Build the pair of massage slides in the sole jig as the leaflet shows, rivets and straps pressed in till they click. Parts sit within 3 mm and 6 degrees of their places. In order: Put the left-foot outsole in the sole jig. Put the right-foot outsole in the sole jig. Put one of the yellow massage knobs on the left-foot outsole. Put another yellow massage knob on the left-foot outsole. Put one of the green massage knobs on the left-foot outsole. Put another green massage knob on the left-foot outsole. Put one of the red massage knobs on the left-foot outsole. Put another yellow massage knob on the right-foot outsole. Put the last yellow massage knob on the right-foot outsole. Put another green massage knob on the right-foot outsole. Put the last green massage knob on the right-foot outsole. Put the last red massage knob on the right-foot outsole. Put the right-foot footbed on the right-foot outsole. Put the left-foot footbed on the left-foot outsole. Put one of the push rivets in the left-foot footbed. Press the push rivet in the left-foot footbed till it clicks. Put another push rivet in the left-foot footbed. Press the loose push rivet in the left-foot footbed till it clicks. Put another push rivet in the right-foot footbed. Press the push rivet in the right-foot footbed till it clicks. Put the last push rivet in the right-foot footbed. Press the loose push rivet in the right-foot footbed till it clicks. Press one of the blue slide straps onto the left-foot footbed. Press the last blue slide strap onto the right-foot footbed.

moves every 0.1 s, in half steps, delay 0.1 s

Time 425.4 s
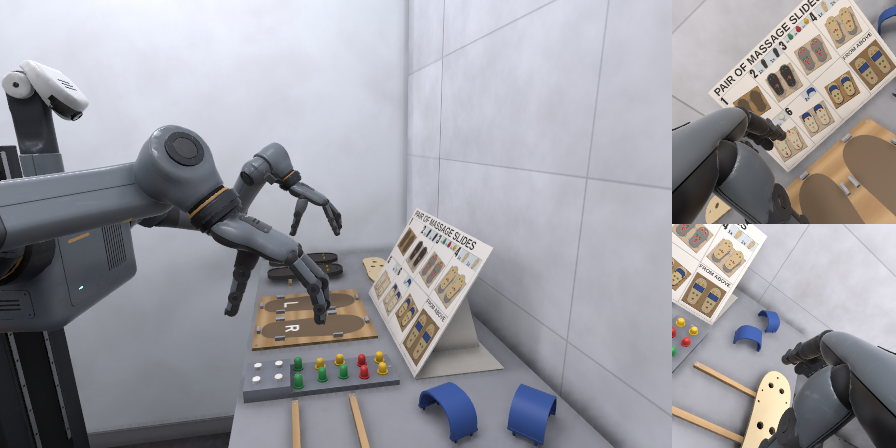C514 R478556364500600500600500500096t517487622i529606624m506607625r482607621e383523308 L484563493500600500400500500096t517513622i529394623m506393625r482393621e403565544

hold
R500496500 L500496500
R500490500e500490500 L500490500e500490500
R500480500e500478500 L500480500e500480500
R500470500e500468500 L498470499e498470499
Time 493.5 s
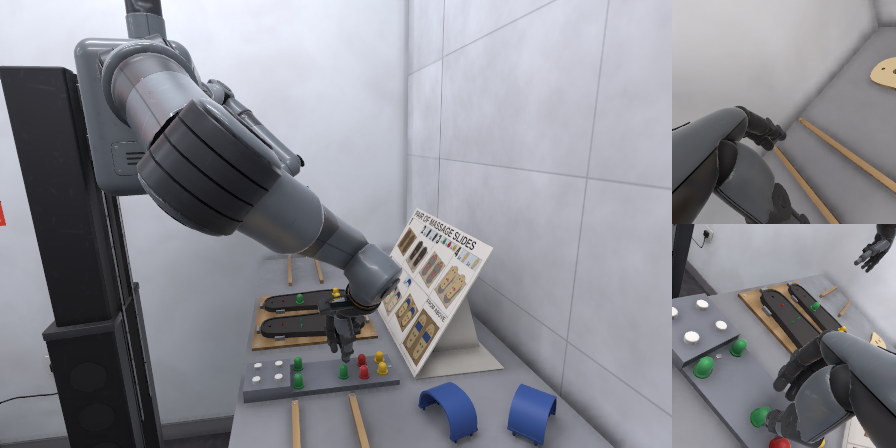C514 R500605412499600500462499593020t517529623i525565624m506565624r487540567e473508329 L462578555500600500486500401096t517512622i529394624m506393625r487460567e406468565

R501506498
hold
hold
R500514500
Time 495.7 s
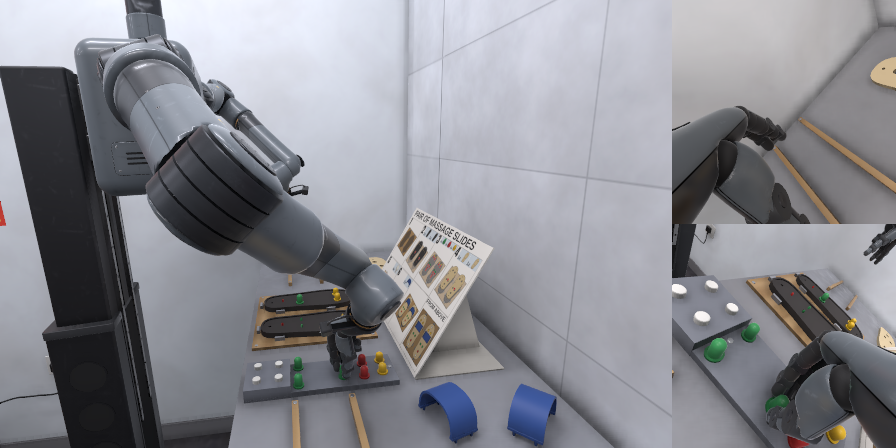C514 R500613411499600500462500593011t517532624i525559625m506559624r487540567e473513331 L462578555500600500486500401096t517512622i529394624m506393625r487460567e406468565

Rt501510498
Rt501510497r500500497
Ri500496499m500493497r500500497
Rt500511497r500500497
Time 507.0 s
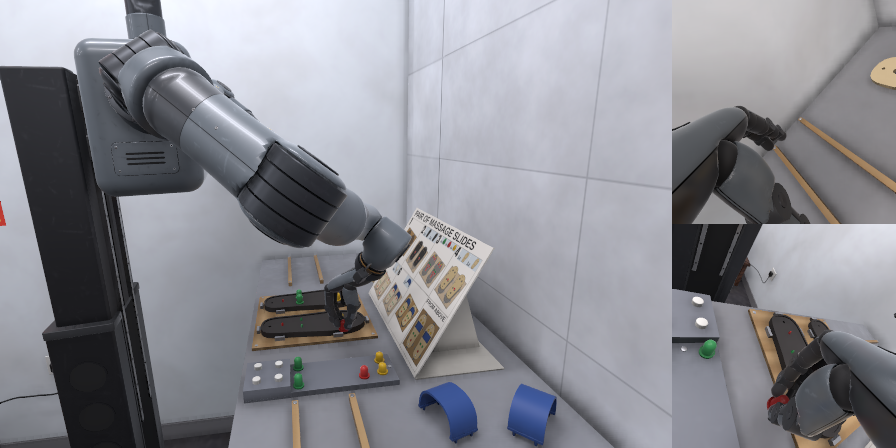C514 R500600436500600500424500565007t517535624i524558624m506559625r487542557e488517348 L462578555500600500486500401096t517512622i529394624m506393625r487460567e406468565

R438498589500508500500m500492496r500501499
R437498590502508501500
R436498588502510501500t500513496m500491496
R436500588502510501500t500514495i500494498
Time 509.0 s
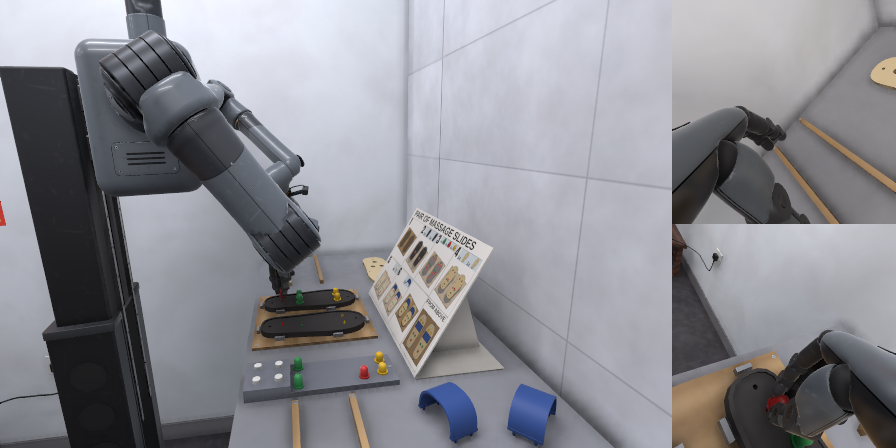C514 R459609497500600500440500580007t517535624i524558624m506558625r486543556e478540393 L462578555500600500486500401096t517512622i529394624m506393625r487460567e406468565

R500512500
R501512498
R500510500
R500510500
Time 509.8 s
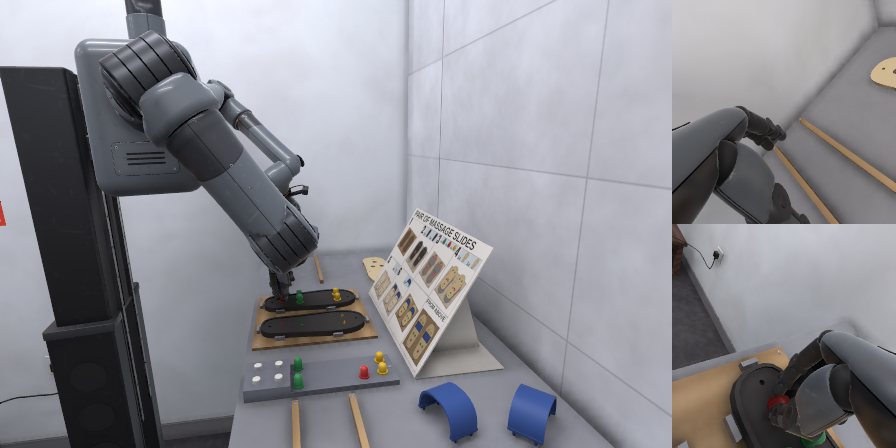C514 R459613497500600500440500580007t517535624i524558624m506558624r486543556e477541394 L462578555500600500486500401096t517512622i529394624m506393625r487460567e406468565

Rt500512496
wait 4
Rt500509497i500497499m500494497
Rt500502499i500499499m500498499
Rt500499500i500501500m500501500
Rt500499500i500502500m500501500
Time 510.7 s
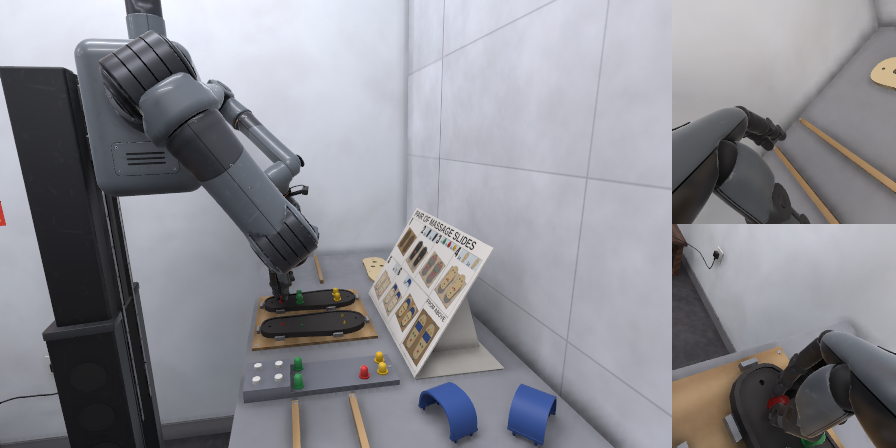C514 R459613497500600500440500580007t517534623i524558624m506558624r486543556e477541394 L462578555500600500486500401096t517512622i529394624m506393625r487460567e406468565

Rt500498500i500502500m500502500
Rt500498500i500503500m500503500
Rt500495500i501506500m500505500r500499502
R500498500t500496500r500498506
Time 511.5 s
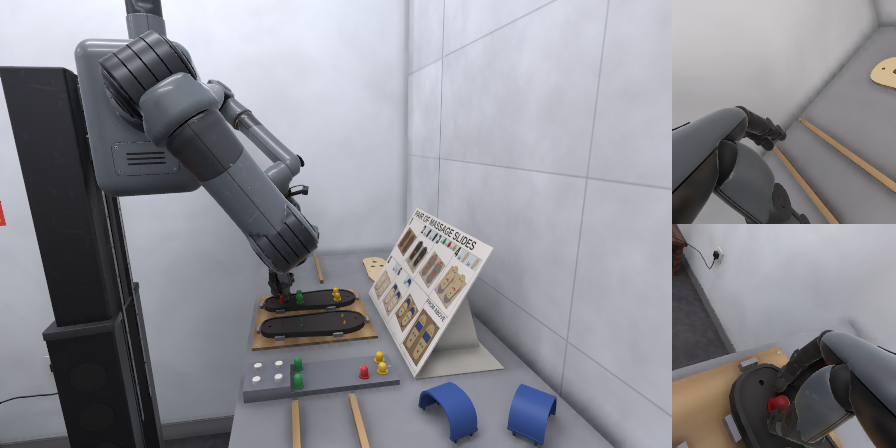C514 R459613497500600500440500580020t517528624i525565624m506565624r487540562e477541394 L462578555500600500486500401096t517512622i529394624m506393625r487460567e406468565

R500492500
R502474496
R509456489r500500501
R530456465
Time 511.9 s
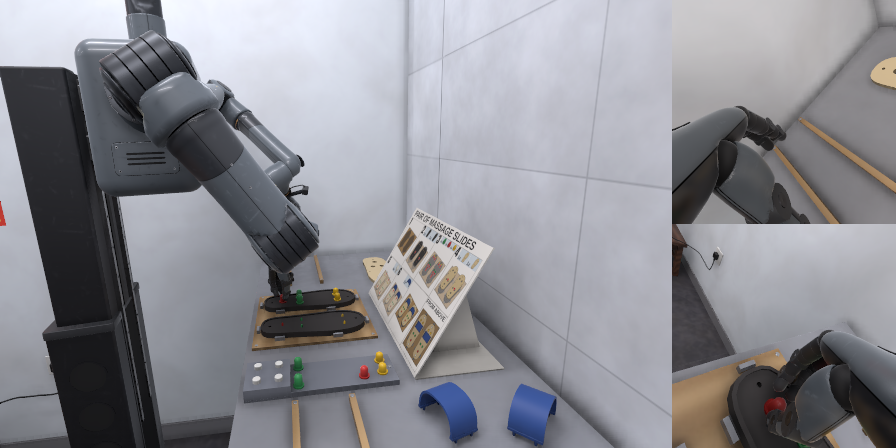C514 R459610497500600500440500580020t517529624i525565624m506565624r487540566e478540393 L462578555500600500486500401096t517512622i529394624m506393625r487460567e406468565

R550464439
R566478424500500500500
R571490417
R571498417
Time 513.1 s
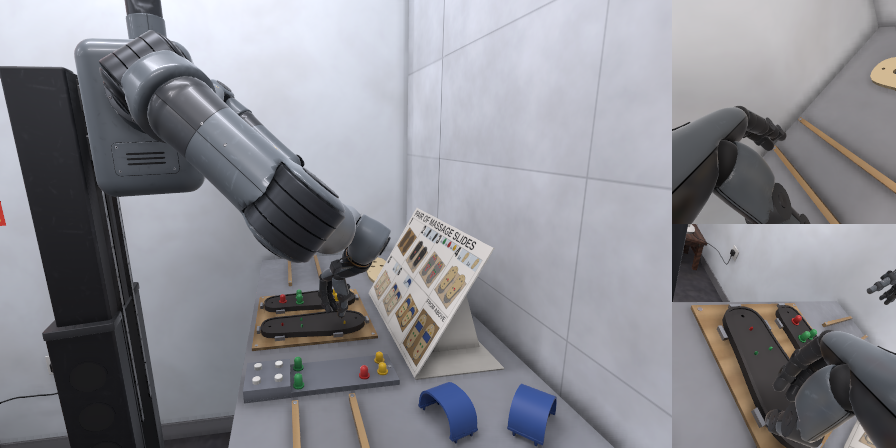C514 R499601448500600501440500580020t517529624i525565624m506565624r487540567e487522353 L462578555500600500486500401096t517512622i529394624m506393625r487460567e406468565

R570502419
R566508424
R557516433
R539524456
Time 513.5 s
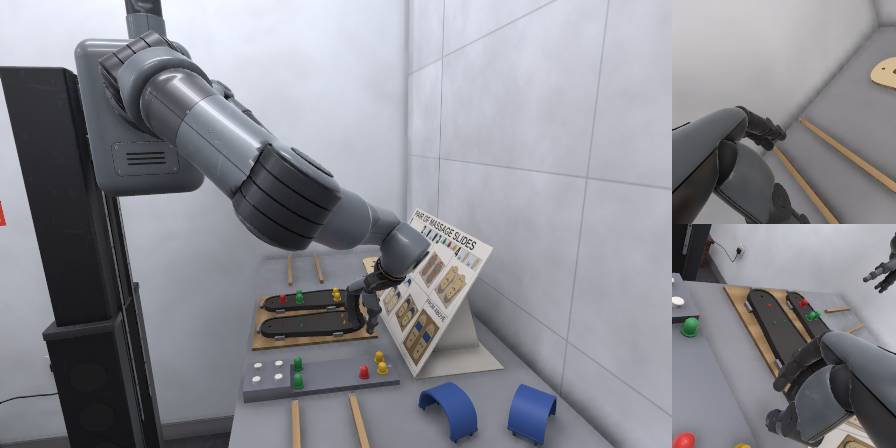C514 R514602430500600501440500580020t517529624i525565624m506565624r487540567e486517346 L462578555500600500486500401096t517512622i529394624m506393625r487460567e406468565

R520528478
R508518492
hold
hold
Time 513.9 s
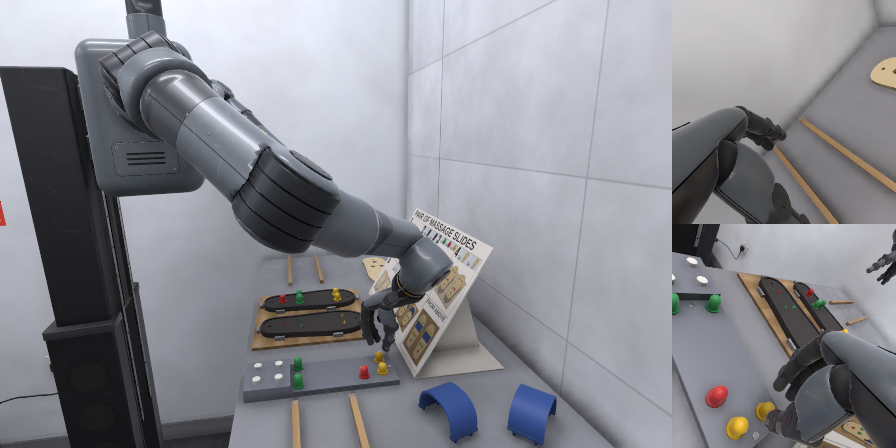C514 R520607423500600501440499580020t517529624i525565624m506565624r487540567e486518347 L462578555500600500486500401096t517512622i529394624m506393625r487460567e406468565

R498502499
R498516499
R499528502
R499530502
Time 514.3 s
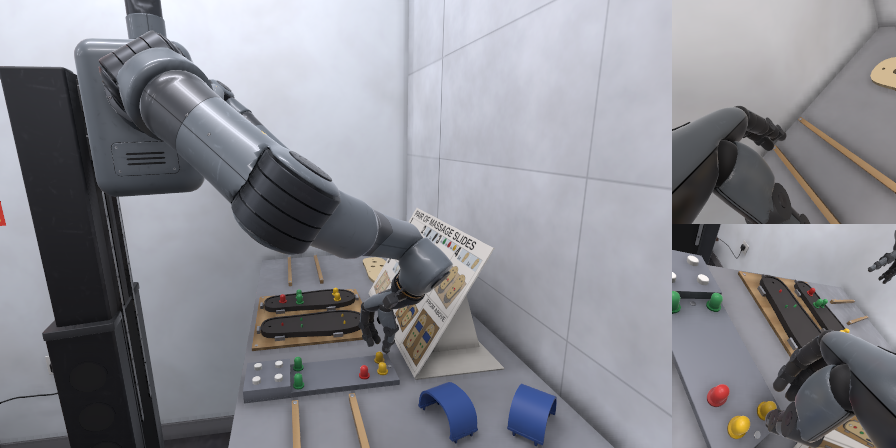C514 R519608423500600500440500580020t517529624i525565624m506565624r487540567e486519348 L462578555500600500486500401096t517512622i529394624m506393625r487460567e406468565

R500528500
R500516500
hold
hold
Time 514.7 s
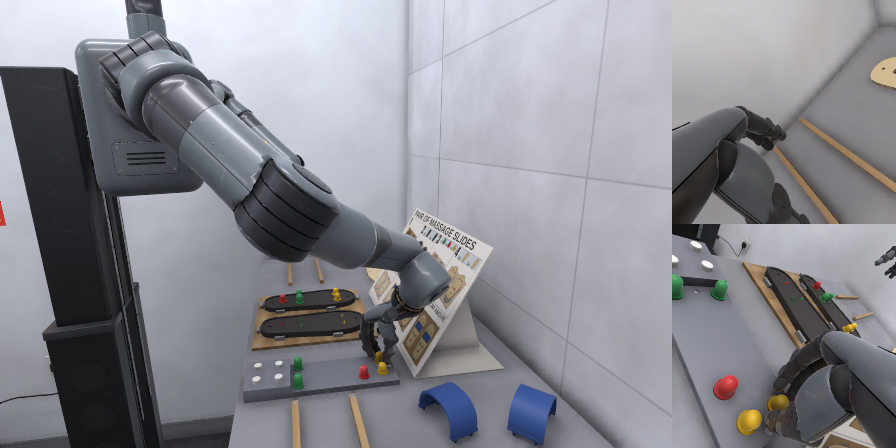C514 R519614423500600500440500580020t517529624i525565624m506565624r487540567e485521350 L462578555500600500486500401096t517512622i529394624m506393625r487460567e406468565

Rt500503500i500498500m500498500
Rt500505500i500496500m500495500
hold
Rt500505500i500496500m500495500
Rt500504500i500496500m500495500
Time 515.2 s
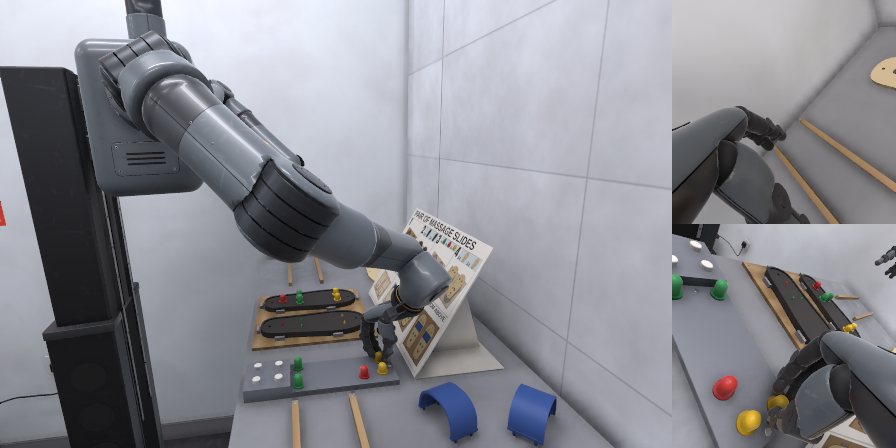C514 R519614423500600500440500580013t517533624i525562624m506561624r487540567e485521350 L462578555500600500486500401096t517512622i529394624m506393625r487460567e406468565

Rt500499500i500496500m500499500
Rt500501499i500501500
Rt501508497i500499499m500497498r500500499
Rt501515495i500496498m500494497r500500497
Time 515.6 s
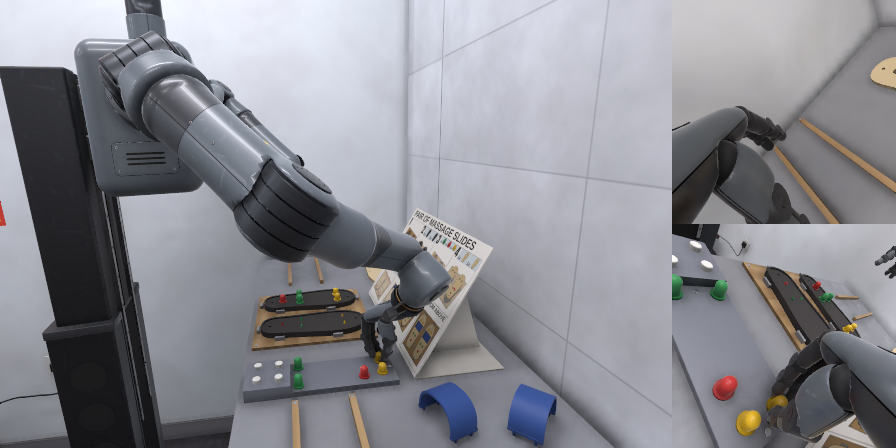C514 R519614423500600500440500580011t517532624i525560625m506559625r487540567e485521350 L462578555500600500486500401096t517512622i529394624m506393625r487460567e406468565

Rt502517495i499493498m500492497
Rt501515496m500492497r500500497
Rt501513496i499493498r500500497
Rr500500497
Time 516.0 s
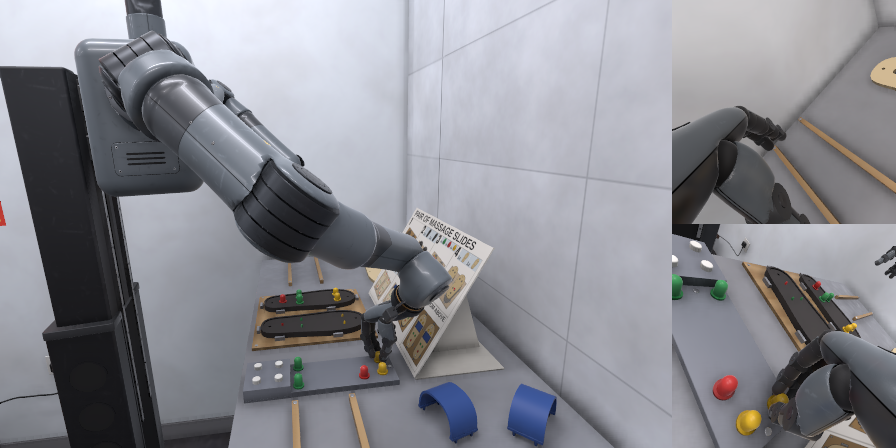C514 R519614423500600500440500580007t517536623i525560624m506559625r487540564e485521350 L462578555500600500486500401096t517512622i529394624m506393625r487460567e406468565

Rm500492496r500500497
Rr500500497
R500498500
R500480500r500501498
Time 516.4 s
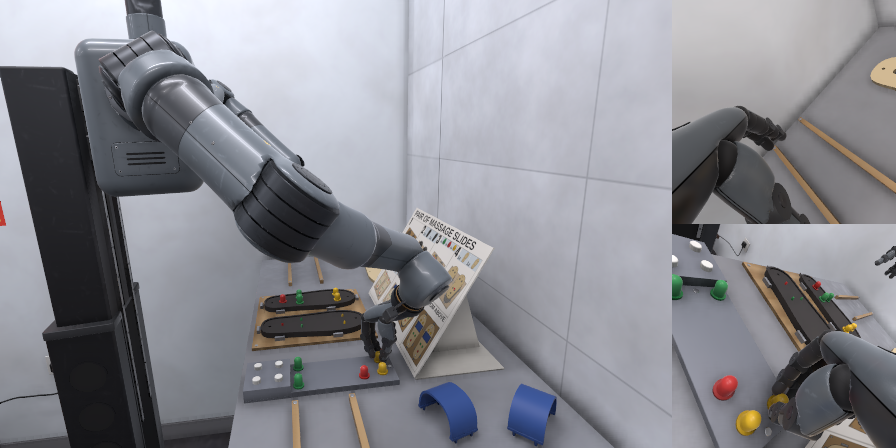C514 R519614423500600500440500580007t517536623i525560624m506559624r487540560e485521350 L462578555500600500486500401096t517512622i529394624m506393625r487460567e406468565

R498460506e507476483
R485450529
R472452555r500501498
R464468578
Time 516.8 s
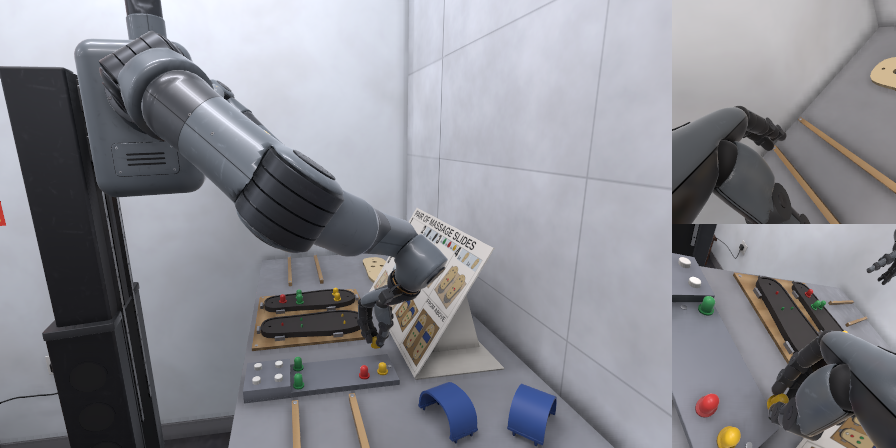C514 R517605428500600500440500580007t517536623i525560624m506559624r487541558e487518348 L462578554500600500486500401096t517512622i529394624m506393625r487460567e406469565

R459484591
R457494595
R458500593
R459510585500498500500
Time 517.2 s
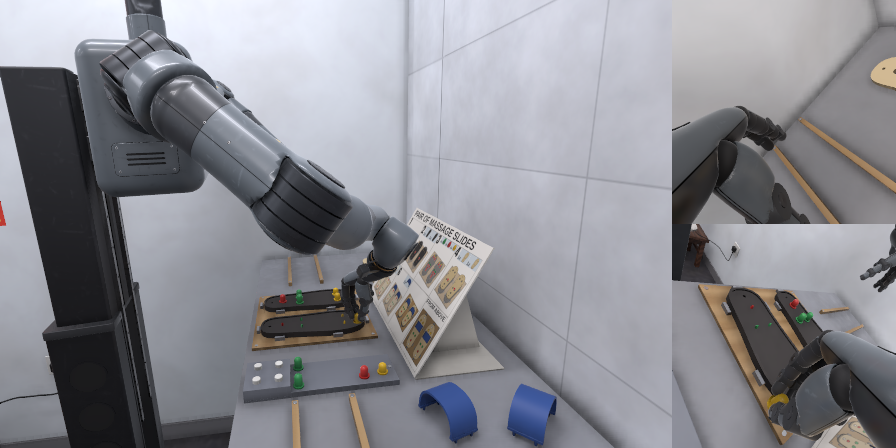C514 R509602447500600500440500580007t517536623i525560624m506559624r487542557e489521355 L462578555500600500486500401096t517512622i529394624m506393625r487460567e406469565

R464518574
R477524549
R490526524e500510524
R497518507
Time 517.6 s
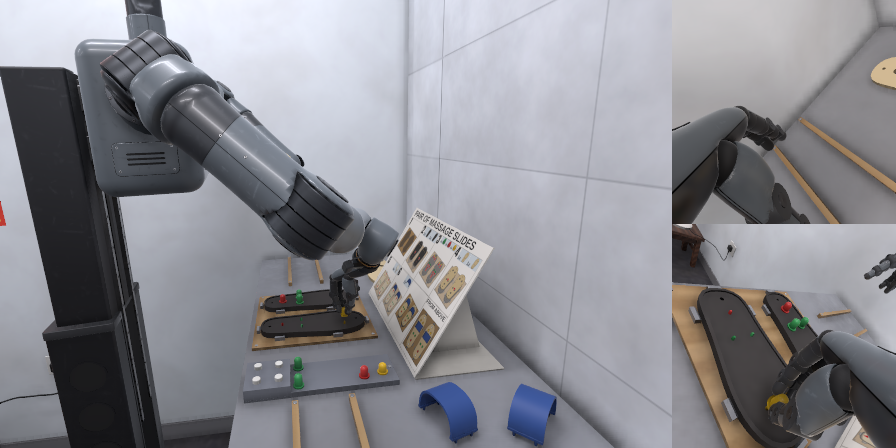C514 R503607461500600499439500579007t517536623i525560624m506559624r487542556e490527367 L462578555500600500486500401096t517512622i529394624m506393625r487460567e406469565

R499506502
hold
hold
hold
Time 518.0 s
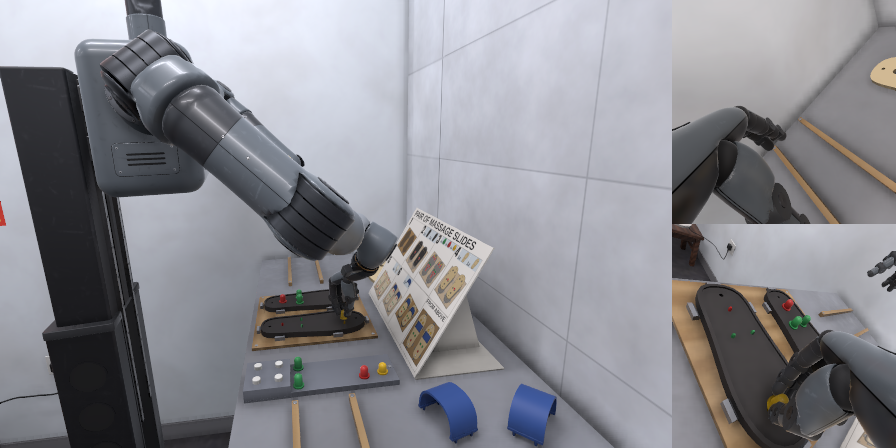C514 R502608462500600500439500579007t517536623i525560624m506559624r487542556e490527368 L462578555500600500486500401096t517512622i529394624m506393625r487460567e406469565

R500504500
R500510500
R500512500
R501510498
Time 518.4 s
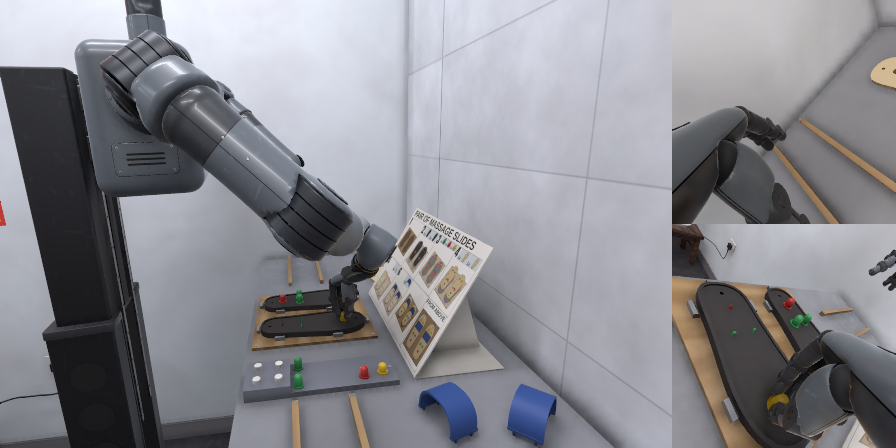C514 R502610462500600500439500579007t517536623i525560624m506559624r487542556e490527369 L462578555500600500486500401096t517512622i529394624m506393625r487460567e406469565

R500510500
R500512500
R499510502
R499506502
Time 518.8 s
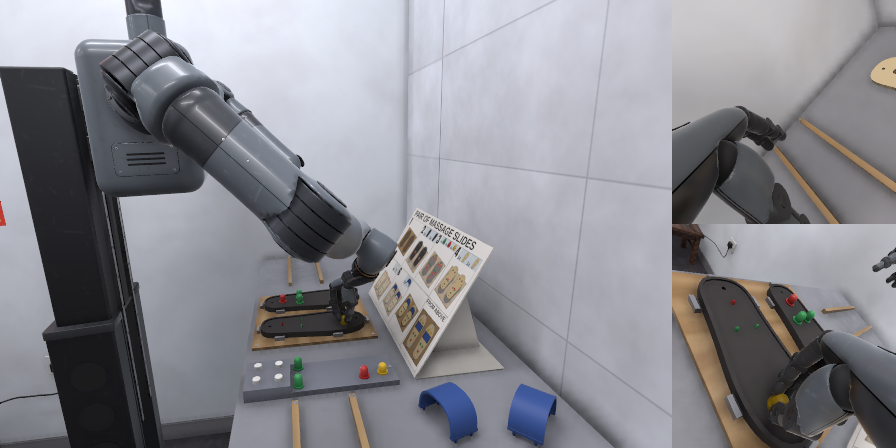C514 R503612462500600500439500579007t517536623i525560624m506559624r487542556e490528370 L462578555500600500486500401096t517512622i529394624m506393625r487460567e406469565

R500502500
R500500500
hold
hold
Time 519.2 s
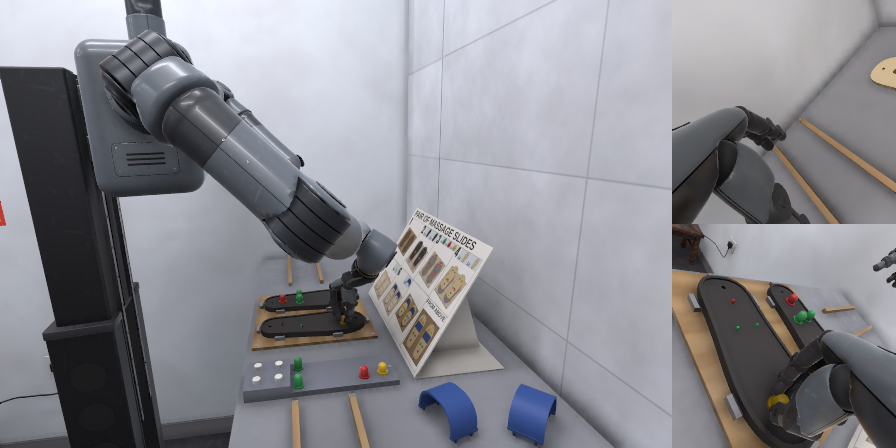C514 R502612462500600500439500579007t517536623i525560624m506559624r487542556e490529370 L462578555500600500486500401096t517512622i529394624m506393625r487460567e406469565

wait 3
Rm500493497r500501500
Rt500506498i500497499m500497499
Rt500499500i500501500m500501500r500499500
Rr500499500
Rt500499500i500502500m500502500
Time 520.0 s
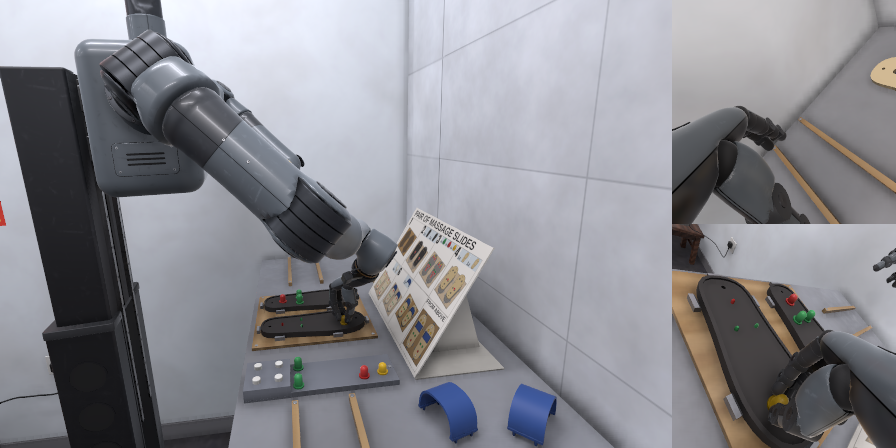C514 R503612462500600500439500579008t517535623i525560624m506559624r486542556e490529370 L462578555500600500486500401096t517512622i529394624m506393625r487460567e406469565

Rt500498500i500502500m500502500
Rt500497500i500504500m500503500
Rt500496500i500504500m500504500
Ri500502500m500503500r500500502
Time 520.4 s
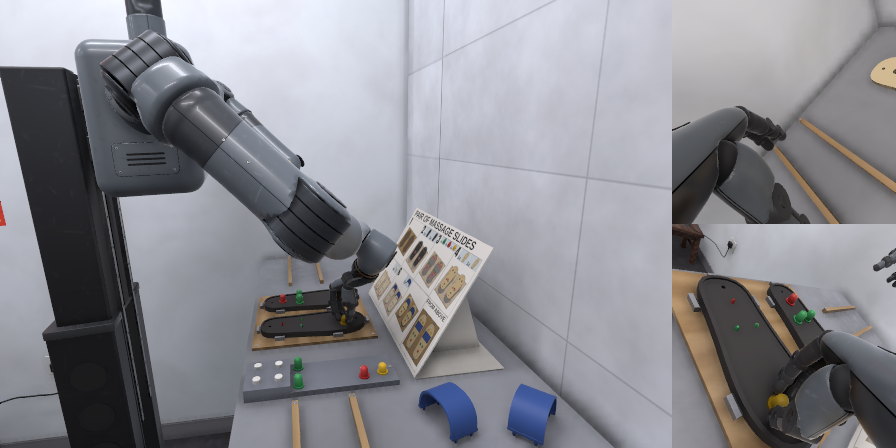C514 R503613462500600500439500579014t517532623i525563624m506562624r487541556e490529370 L462578555500600500486500401096t517512622i529394624m506393625r487460567e406469565

Rt500497500r500499505
Rr500498506
R500498500r500499506
R500496500r500500505
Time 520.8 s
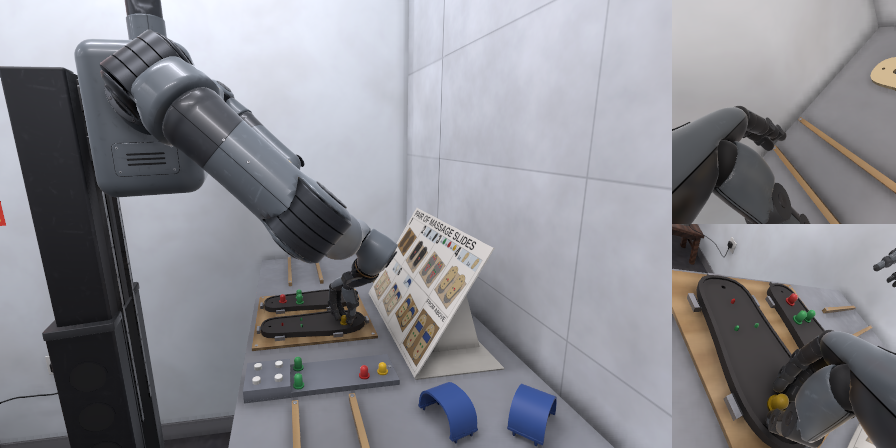C514 R502613462500600500439500579019t517529623i525565624m506565624r487540562e490529370 L462578555500600500486500401096t517512622i529394624m506393625r487460567e406469565

R501484498r500501504
R502468496500502500500
R507460479500508500500
R517460451500514500500
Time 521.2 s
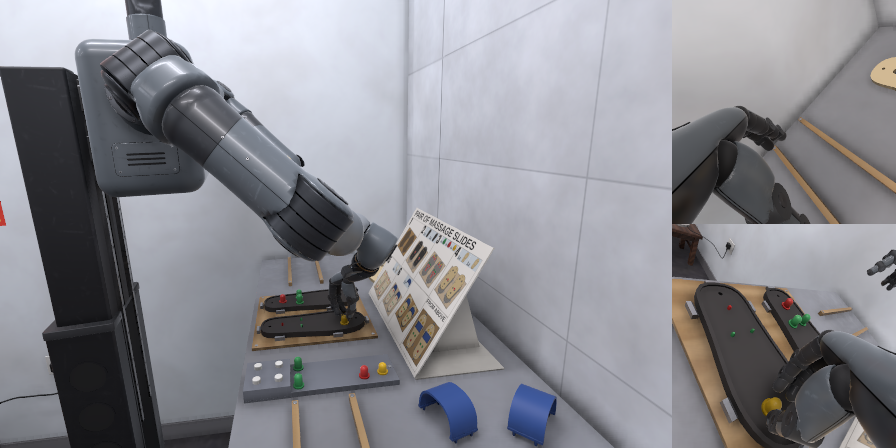C514 R503609462500600500440500580020t517529623i525565624m506565624r487541566e490527368 L462578555500600500486500401096t517512622i529394624m506393625r487460567e406469565

R525468426500522500500
R531482413500528500500
R533494408502530501500
R533498408501528503500
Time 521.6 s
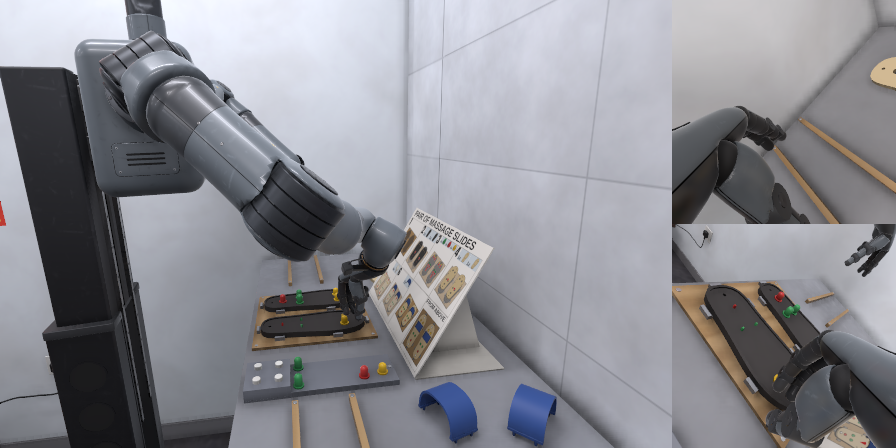C514 R508602445501600500456500590020t517529623i525565624m506565624r487541566e487522353 L462578555500600500486500401096t517512622i529394624m506393625r487460567e406469565

R533500408499528502500
R533502409500530500500
R530508415500528500500e475466452
R529514423499524502500
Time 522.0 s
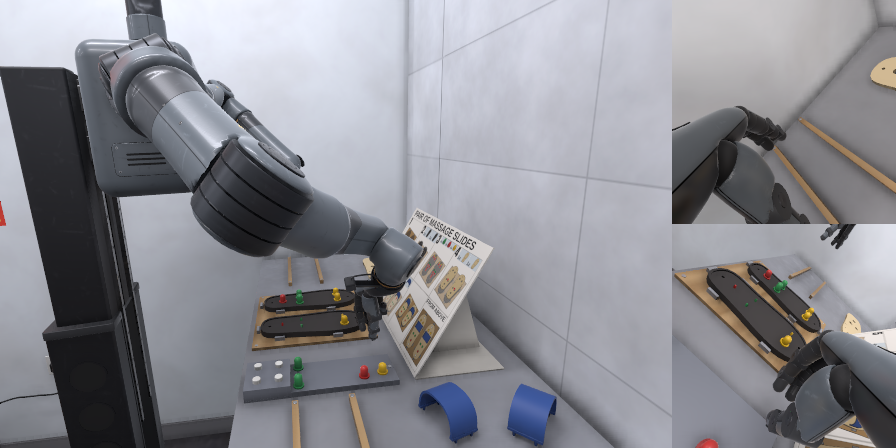C514 R515602424500600500477500597020t517529623i525565624m506565624r487541566e479515338 L462578555500600500486500401096t517512622i529394624m506393625r487460567e406469565

R523520442500518500500
R512526468500510500500
R504522486
R502510496
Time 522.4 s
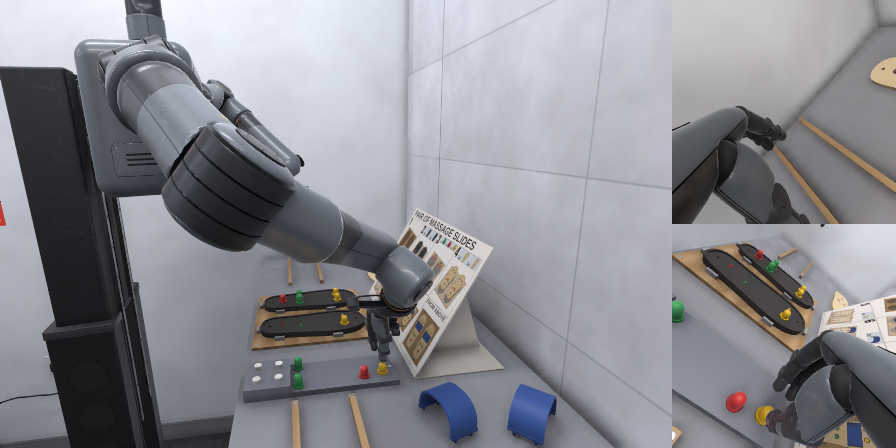C514 R519606414500600501488499599020t517529623i525565624m506565624r487541566e475512333 L462578555500600500486500401096t517512622i529394624m506393625r487460567e406469565

hold
hold
R500502500
R502514501
R502526501
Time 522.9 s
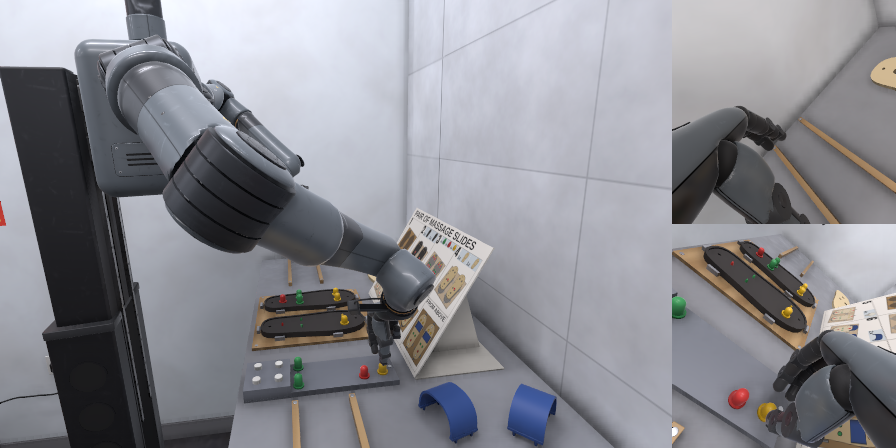C514 R519607413500600500488500599020t517529623i525565624m506565624r487541566e475513333 L462578555500600500486500401096t517512622i529394624m506393625r487460567e406469565

R500530500
R500526500
R500516500
hold
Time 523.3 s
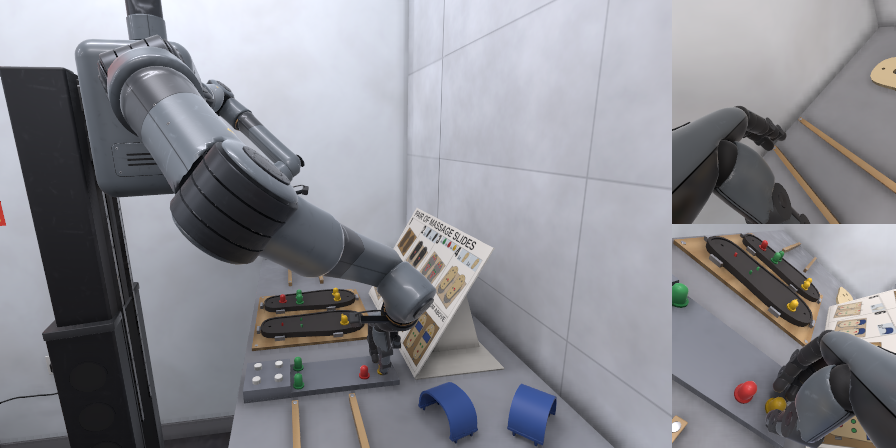C514 R519613414500600500488500599020t517529623i525565624m506565624r487541566e476516336 L462578555500600500486500401096t517512622i529394624m506393625r487460567e406469565

hold
hold
Rt500505500i500496500m500495500
hold
Ri500496500m500495500
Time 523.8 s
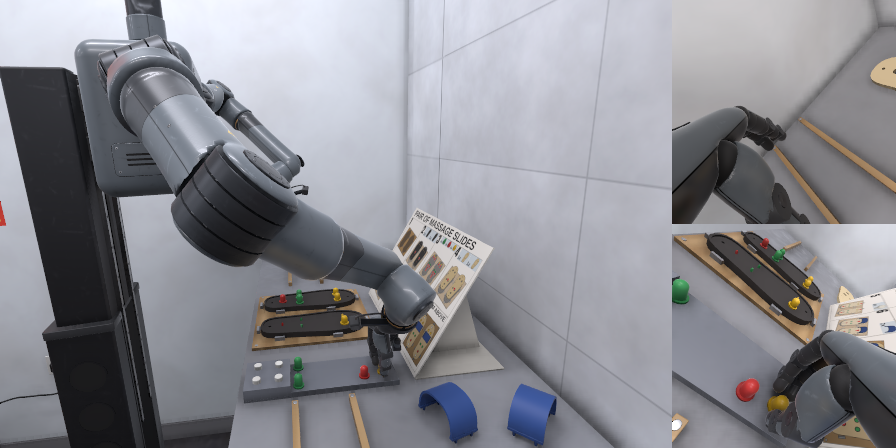C514 R519614414500600500488500599018t517529623i525564624m506564625r487541566e475517336 L462578555500600500486500401096t517512622i529394624m506393625r487460567e406469565

Rt500504500i500496500m500495500
Rt500504500i500496500m500495500
Rt500499500i500496500m500500499
Rt500502499i500499500m500498499
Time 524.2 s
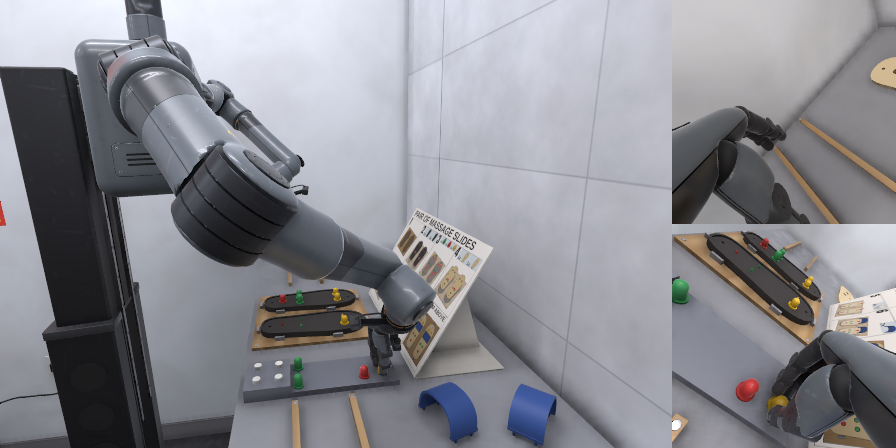C514 R519614414500600500488500599010t517533624i525559625m506559625r487541566e475517336 L462578555500600500486500401096t517512622i529394624m506393625r487460567e406469565

Rt501508497i500498499m500496498r500500499
Rt501515496i500496498m500493498r500500497
Rt501513497m500494498
Rt501511497r500500497
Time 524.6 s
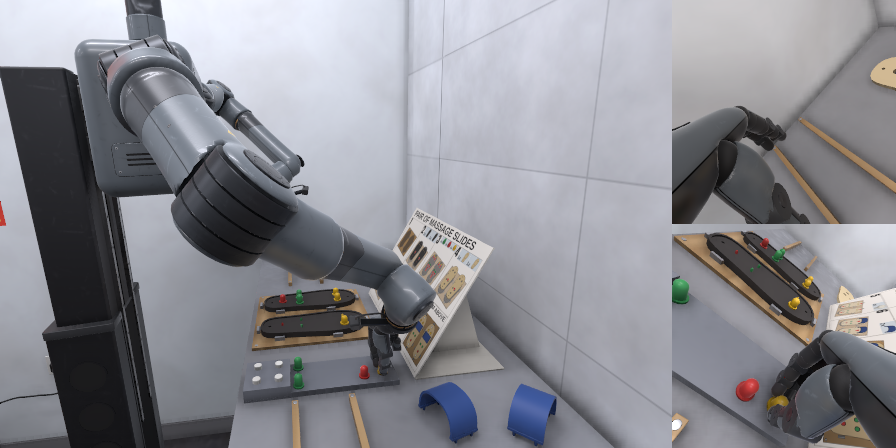C514 R519614414500600500488500599008t517534623i525558624m506558625r487541565e475517336 L462578555500600500486500401096t517512622i529394624m506393625r487460567e406469565

Rm500493497r500500497
Rt501511496i500495498
Rr500500497
Rr500500497
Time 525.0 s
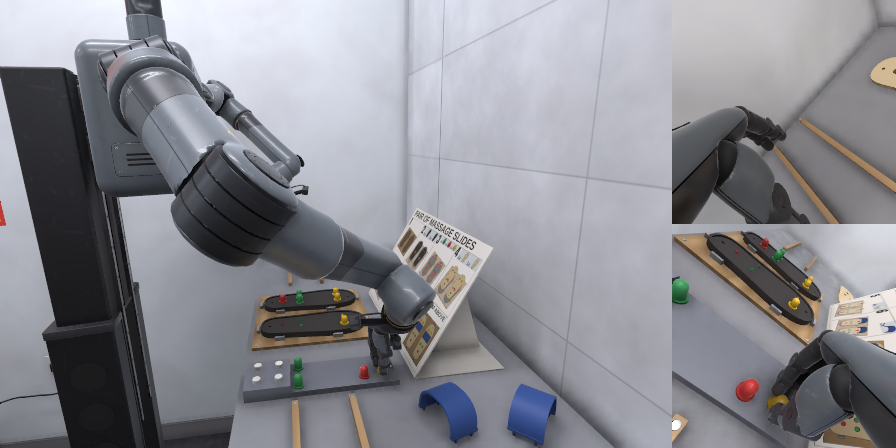C514 R519614414500600500488500599007t517535623i525559624m506558625r487541562e475517336 L462578555500600500486500401096t517512622i529394624m506393625r487460567e406469565

R500488500t501512496
R500468500i500494498r500501497
R494452513500502500500m500492496
R486444538500506500500t501513496
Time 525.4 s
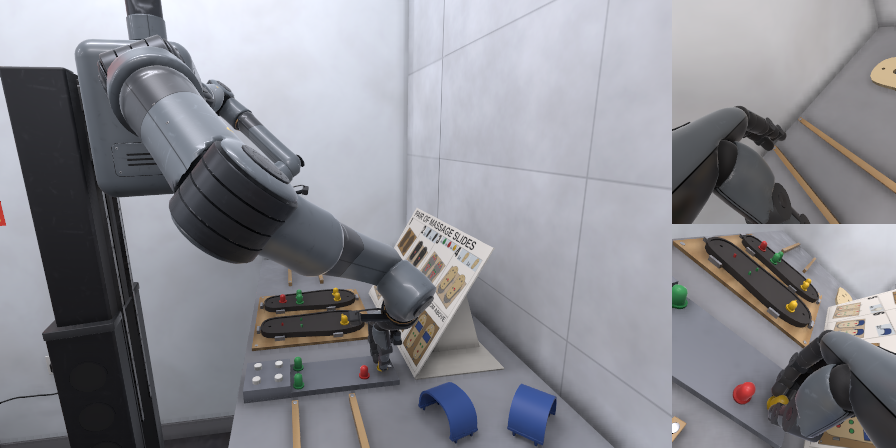C514 R519611414500600500488500599007t517535623i525558624m506558625r487541558e475515335 L462578555500600500486500401096t517512622i529394624m506393625r487460567e406469565

R478450562500508500500r500501499
R471468581500510500500
R470484596500512500500
R469494598500514500500t501514495
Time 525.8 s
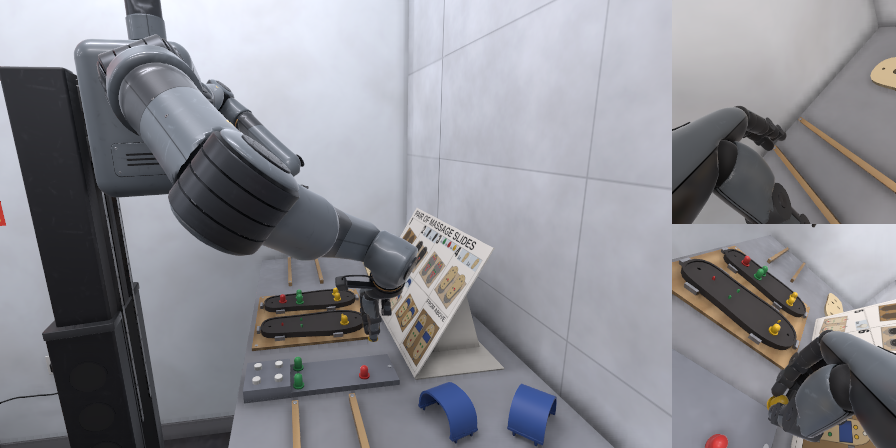C514 R515601426500600500494500600007t517535623i525558624m506558625r486542557e476515335 L462578555500600500486500401096t517512622i529394624m506393625r487460567e406469565

R467496597500514500500i499494498
R466498594501512498500
R466502594501512498500
R467504597501514498500
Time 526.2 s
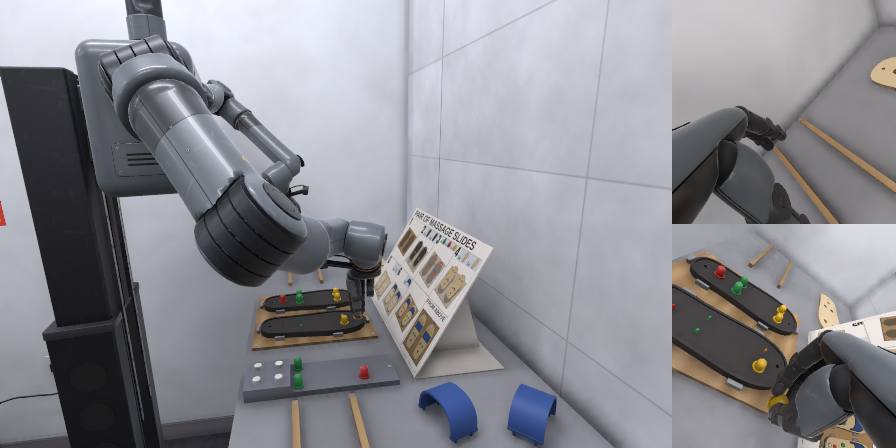C514 R509600445500600500502500600007t517535623i525558624m506558625r486543556e476527345 L462578555500600500486500401096t517512622i529394624m506393625r487460567e406469565

R469510591500512500500
R472522580500510500500
R480532557501508498500
R489534530503504499500
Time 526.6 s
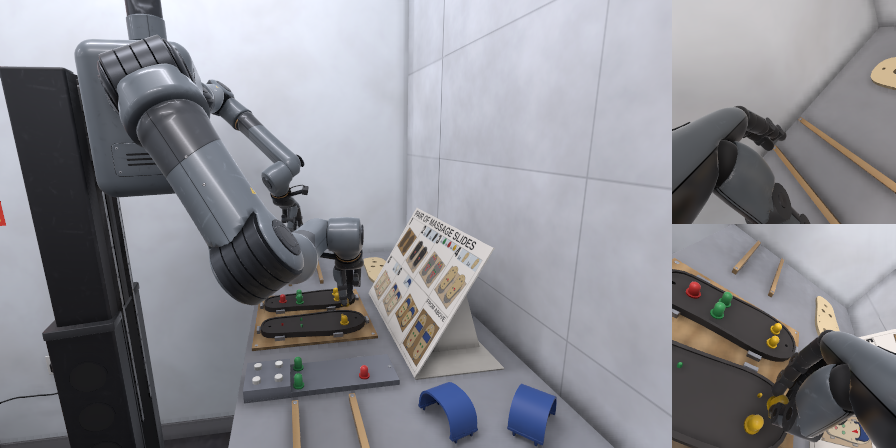C514 R502603468500600499512501599007t517535623i525558624m506558625r486543556e474539361 L462578555500600500486500401096t517512622i529394624m506393625r487460567e406469565

R496528509
R500514500
hold
hold
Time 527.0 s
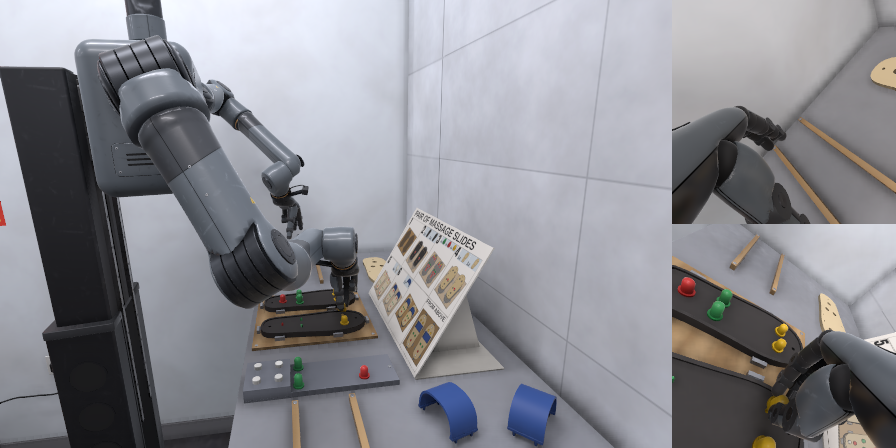C514 R501608472500600500514500599007t517535623i525558624m506558625r486543556e472542365 L462578555500600500486500401096t517512622i529394624m506393625r487460567e406469565

hold
R500502500
R499506497
R499510497
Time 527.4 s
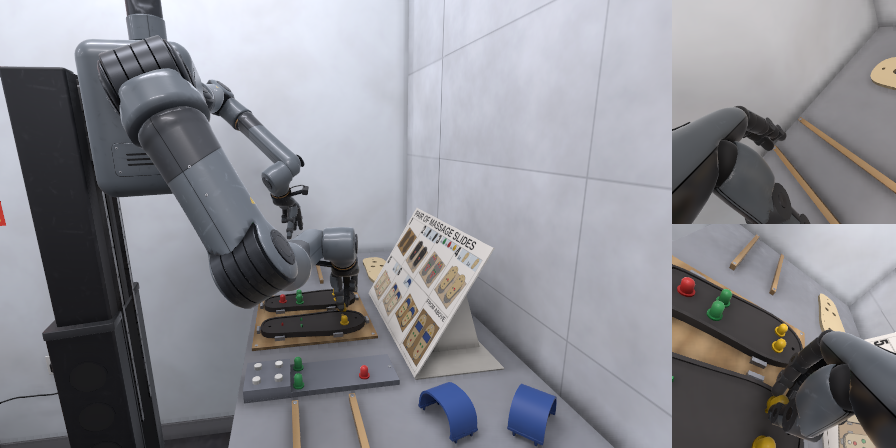C514 R501608472500600500514500599007t517535623i525558624m506558625r486543556e471542365 L462578555500600500486500401096t517512622i529394624m506393625r487460567e406469565

R501512498
R500510500
R499510502
R499512502
